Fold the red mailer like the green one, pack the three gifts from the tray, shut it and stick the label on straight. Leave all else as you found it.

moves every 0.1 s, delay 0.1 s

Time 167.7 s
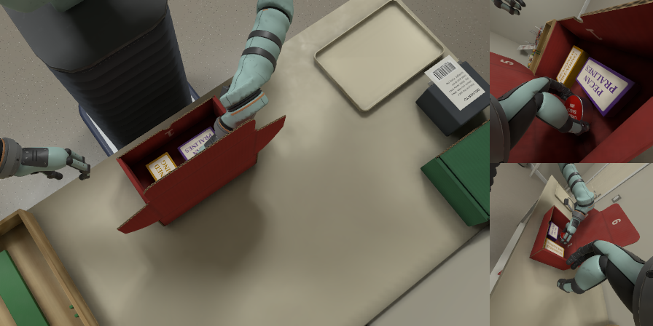C573 R424700302508599488599494514030t512518604i517561605m503561605e328676313 L489737315514597480582500558052t513494605i518430606m504429605e522692405

L500498502
hold
Lt500495500i500503500m500502500
Lt499500500i500501500m500501500
Lt500501500i500499500m500499500
Lt500501500i500498500m500498500
Lt500502500i500497500m500497500
Lt500502500i500497500m500497500
hold
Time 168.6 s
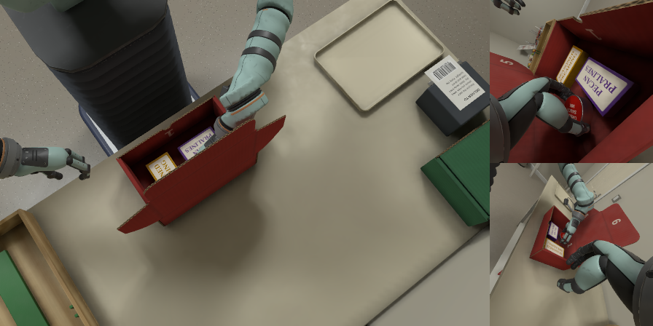C573 R424700302508599488599494514030t512518604i517561605m503561605e329676313 L489737315514597480582500558057t513496605i518427606m504426605e522692406

Li500497500m500497500
L500493501m500498500
L500482501
L498473503
L496468507
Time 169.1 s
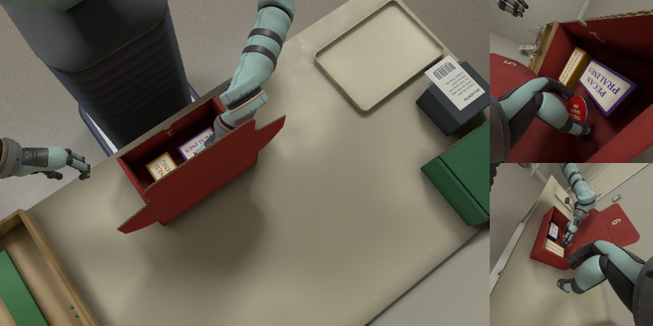C573 R424700302508599488599494514030t512518604i517561605m503561605e329676313 L490733315514597480582500558062t513497605i518424606m503423605e523691405

L494465511
L492463514
L497467520e512488509
L506476529
